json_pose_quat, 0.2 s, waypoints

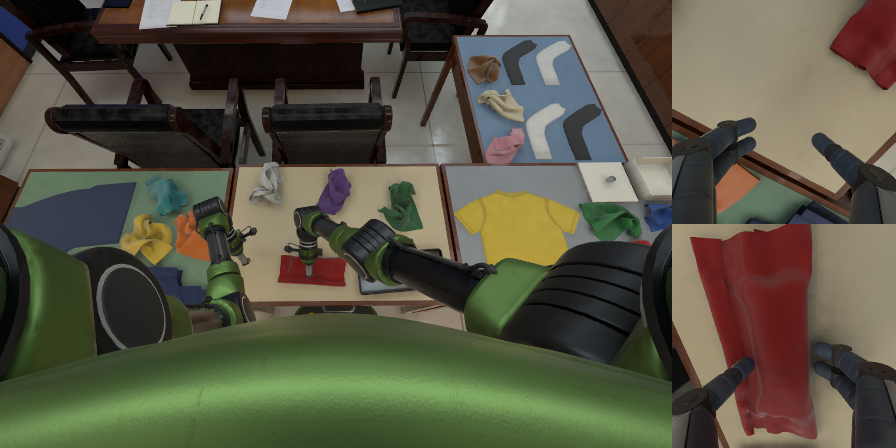R 321 92 802, -12 0 -99, 99 -5 -12, 63, tips 0 -41 145, 12 39 147, -12 40 147. L 356 333 860, 6 0 -100, -90 -43 -5, 60, tips 0 39 145, 12 -38 146, -12 -38 146. Base. Head 0 69. Camera 89 2 1808, 36 0 -93, 0 -100 0
{"right": {"position": [0.321, 0.092, 0.802], "rotation": [0.042, -0.723, -0.688, 0.044], "gripper": 0.063, "thumb": [0.000, -0.041, 0.145], "index": [0.012, 0.039, 0.147], "middle": [-0.012, 0.040, 0.147]}, "left": {"position": [0.356, 0.333, 0.860], "rotation": [0.017, -0.844, 0.535, -0.025], "gripper": 0.060, "thumb": [0.000, 0.039, 0.145], "index": [0.012, -0.038, 0.146], "middle": [-0.012, -0.038, 0.146]}, "base": [0.000, 0.000, 0.000], "head": [0.000, 1.198]}

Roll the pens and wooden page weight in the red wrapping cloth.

{"right": {"position": [0.321, 0.092, 0.801], "gripper": 0.060, "thumb": [0.000, -0.037, 0.145], "index": [0.012, 0.035, 0.147], "middle": [-0.012, 0.036, 0.147]}, "left": {"index": [0.012, -0.038, 0.147], "middle": [-0.012, -0.038, 0.147]}}
